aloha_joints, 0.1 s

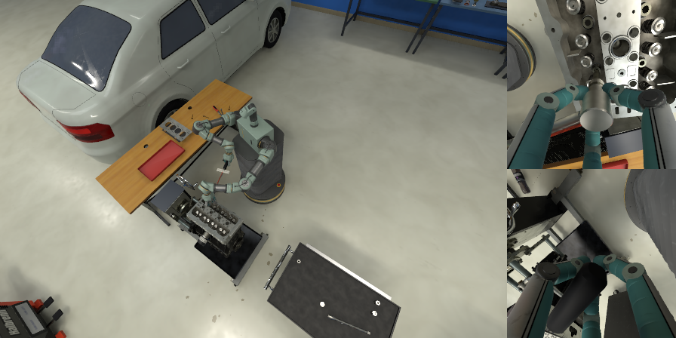R joints 111 9 -115 139 102 -85 28, 333 -41 896, 25 -4 -97, -57 80 -18, 4, tips 0 -10 147, 9 5 147, -8 5 146. L joints 88 24 -72 63 117 -122 -65, 655 198 966, 13 0 -99, 80 59 11, 15, tips 0 23 145, 11 -5 146, -10 -3 146. Torso joints 321. Base. Camera 654 966 2515, -25 -43 -87, -78 62 -9
[1.529, 0.415, -1.249, 1.101, 2.041, -2.128, -1.142, 0.10, 0.000, 0.023, 0.145, 0.011, -0.005, 0.146, -0.010, -0.003, 0.146, 1.932, 0.154, -2.000, 2.421, 1.783, -1.486, 0.493, 0.03, 0.000, -0.010, 0.147, 0.009, 0.005, 0.147, -0.008, 0.005, 0.146, 0.321, 0.000, 0.000, 0.000]

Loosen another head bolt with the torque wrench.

[1.522, 0.413, -1.247, 1.098, 2.028, -2.120, -1.148, 0.19, -0.001, -0.012, 0.124, -0.015, 0.018, 0.121, 0.021, 0.021, 0.114, 1.921, 0.154, -2.008, 2.421, 1.765, -1.488, 0.500, 0.01, 0.000, -0.008, 0.146, 0.009, 0.006, 0.147, -0.007, 0.003, 0.145, 0.321, 0.000, 0.000, 0.000]
